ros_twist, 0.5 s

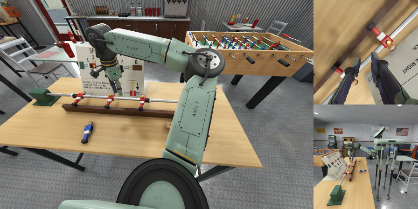R 635 250 138, 0 2 -100, 72 69 1, 25. Base. Camera 235 8 493, 67 7 -74, 10 -99 0

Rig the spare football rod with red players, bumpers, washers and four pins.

twist: {linear: {x: -0.069, y: -0.233, z: 0.002}, angular: {x: 0.00, y: 0.01, z: -0.78}}
gripper: {position: 0.025}
cmd_vel: {linear: {x: 0.000, y: 0.000}, angular: {z: 0.000}}
